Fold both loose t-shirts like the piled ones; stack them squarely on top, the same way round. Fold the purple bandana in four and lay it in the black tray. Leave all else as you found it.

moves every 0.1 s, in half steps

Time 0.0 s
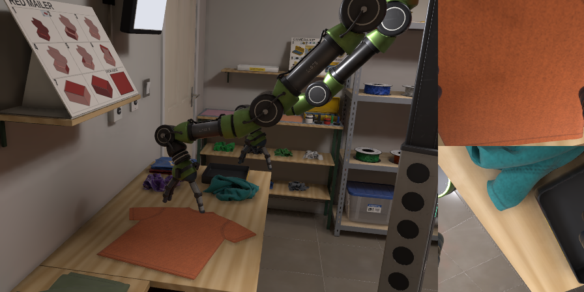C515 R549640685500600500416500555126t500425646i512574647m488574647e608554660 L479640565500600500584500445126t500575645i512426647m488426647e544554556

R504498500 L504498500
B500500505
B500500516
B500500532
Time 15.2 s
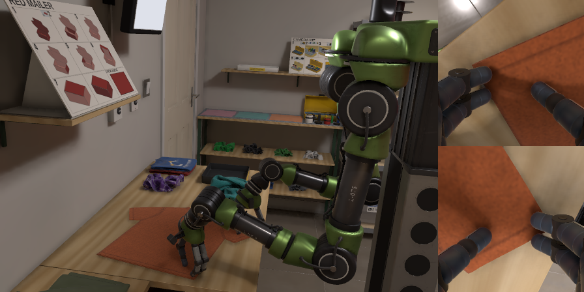C515 R534665572500600500598500519036t500473646i512527647m488527647e637623577 L490665511500600500434500575037t500528645i512474646m488474646e581628469

R502506500 L502506500
R502508498 L502508500
R502508498 L502508500
L502510498
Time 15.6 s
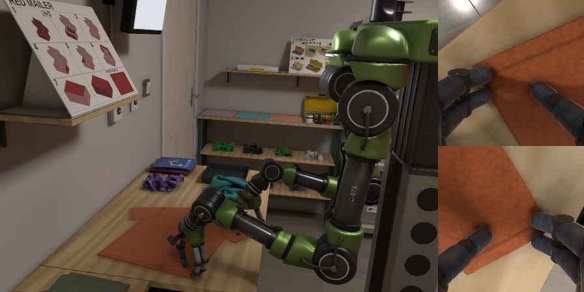C515 R534666572500600500598500519036t500473646i512526647m488526646e637622577 L490666511499600500434500575037t500527645i512474646m488474646e581628469

R502506500 L502508498
hold
L502506500
Rt500499500
Lt500500501i500499501
Rm500500501
hold
Rt500499500 L502506498
hold
Rm500501501
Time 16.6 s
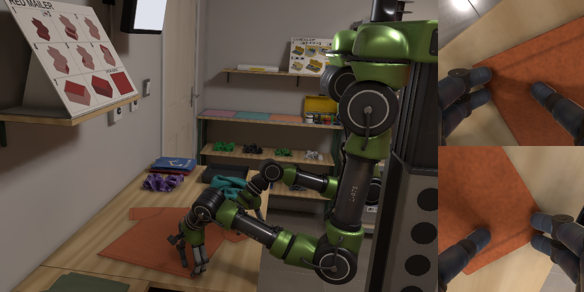C515 R534666572500600500598500519037t500472645i512526646m488526647e637623577 L490666511499600500434499575037t500527646i512474646m488474646e581628469

Ri500501501
Rt500504500i500497500m500496500 Lt500495500i500504501m500504500
Ri500495500m500495500 Lt500494500i500505500m500505500
Rt500505500 Li500505500
Rt500505500i500495500m500495500 L502506500t500494500i500505500m500505500
R502504500t500505500i500496500m500495500 Lt500494500i500505500m500505500
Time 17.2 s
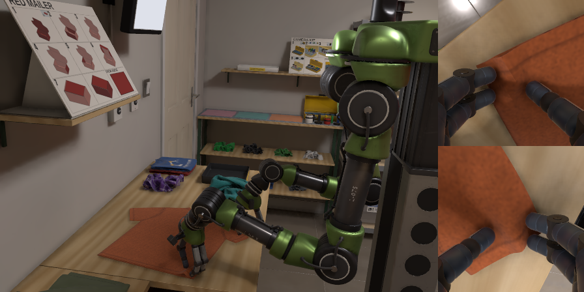C515 R534666572500600500598500519028t500477645i512521646m488522646e637623577 L490666511499600500434499575026t500522646i512478646m488479646e581628469

Rt500505500i500496500 L502504498t500494500i500505500m500505500
Rt500505500i500496500m500496500 L502504498t500494500i500505500m500505500
Rt500505500i500496500m500496500 Lt500494500i500505500m500505500
R502506500t500505500i500496500 L502506498t500494500i500505500m500505500
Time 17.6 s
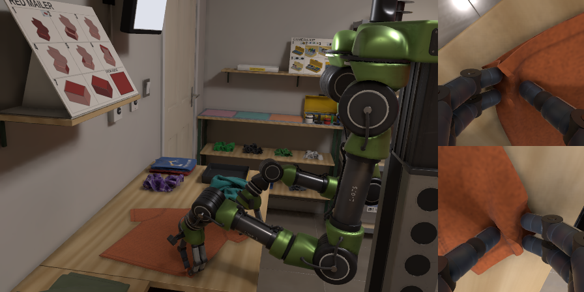C515 R534666572499600500598501519018t500482645i512517646m488517646e637622577 L490666511499600500434499575014t500515646i512484646m488485647e581629469

Rt500505500i500496500m500496500 Lt500494500i500505500m500505500
R502504500502500498500t500505500i500496500 Lt500494500i500504500m500505500
Rt500505500i500496500m500497501 L502504498t500495500i500504500m500505500
R502506500t500505500i500496500m500497501 Lt500495500i500504500m500505500
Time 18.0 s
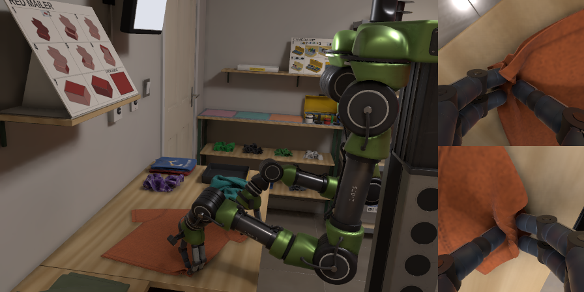C515 R534666572500600500598500519009t500487646i512512646m488513646e637623577 L490666511499600500434499575002t500509646i512489646m488490647e581628469

Rt500505500i500496500m500496500 Lt500495500i500504500m500505500
Rt500505500i500496500m500495500 L502506498t500499500i500505500m500506500
Rt500505500i500495500m500495500 Li500505500m500507499
Rt500500499i500495500m500496500 L502506498i500506500m500508499
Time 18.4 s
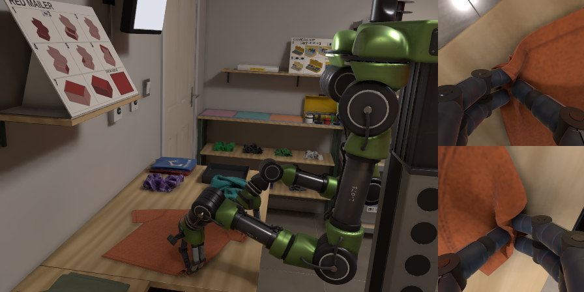C515 R534666572500600500598500519001t500491646i512509647m488509647e637623577 L490666511499600500434499575000t500508646i512492647m488493648e581628469

R504506500t500500499i500495500m500495500 Li500506499
Ri500494500m500495500 Li500507499m500503498
Rt500501500i500494500m500495500 L500504500t500492497i500505498m500507497
Rt500501500i500494499m500494500 Lt500484492i500511494m500513493
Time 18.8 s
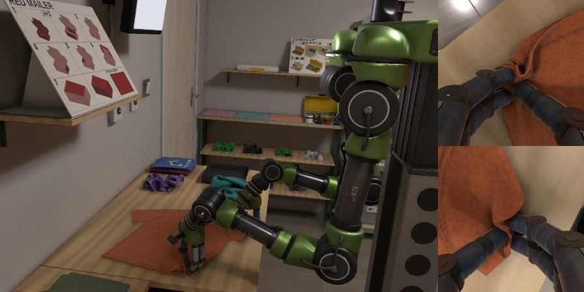C515 R534666572500600500598500519000t500488646i512505648m488505647e637623577 L490666511499600500434499575000t500509646i512495648m488495648e581628469

R500506500t500506497i500495497m500496498 L500506500t500477487i500516491m500519490
Rt500516493i500488494m500489495 Lt500476486i500517490m500520489
R500504500t500523488i500483491m500484491 Lt500477487i500517491
Rt500524487i500481490m500483491
R502504500
Rt500523488 L502506498
R502506500
